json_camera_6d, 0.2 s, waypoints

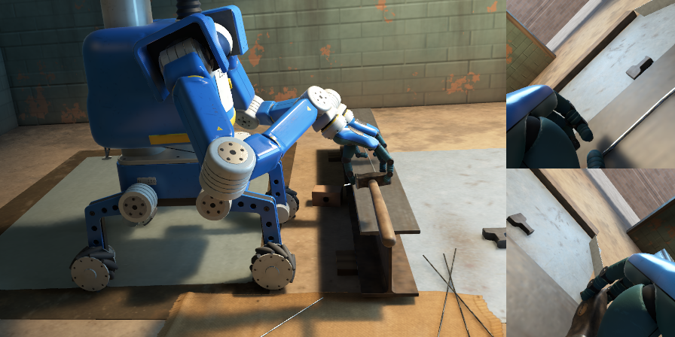R 275 22 1320, 18 96 22, 97 -14 -19, 56, tips 14 13 124, 24 78 125, -2 90 126. L 371 -34 1726, 22 93 31, -97 18 16, 6, tips 18 -32 106, 18 -62 108, 6 -43 74. Base. Camera 784, -8 -94 -33
{"right": {"position": [0.275, 0.022, 1.320], "rotation": [0.149, -0.243, 0.958, 0.973, -0.136, -0.186], "gripper": 0.056, "thumb": [0.014, 0.013, 0.124], "index": [0.024, 0.078, 0.125], "middle": [-0.002, 0.090, 0.126]}, "left": {"position": [0.371, -0.034, 1.726], "rotation": [-0.098, 0.336, -0.937, -0.970, 0.177, 0.165], "gripper": 0.006, "thumb": [0.018, -0.032, 0.106], "index": [0.018, -0.062, 0.108], "middle": [0.006, -0.043, 0.074]}, "base": [0.000, 0.000, 0.000]}

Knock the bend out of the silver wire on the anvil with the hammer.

{"right": {"position": [0.258, 0.047, 1.269], "rotation": [0.253, -0.237, 0.938, 0.951, -0.116, -0.286], "gripper": 0.041, "thumb": [0.018, 0.049, 0.116], "index": [0.020, 0.059, 0.121], "middle": [0.004, 0.073, 0.123]}, "left": {"position": [0.371, -0.034, 1.726], "rotation": [-0.103, 0.334, -0.937, -0.971, 0.172, 0.169], "gripper": 0.006, "thumb": [0.018, -0.032, 0.106], "index": [0.018, -0.062, 0.108], "middle": [0.006, -0.043, 0.074]}, "base": [0.000, 0.000, 0.000]}
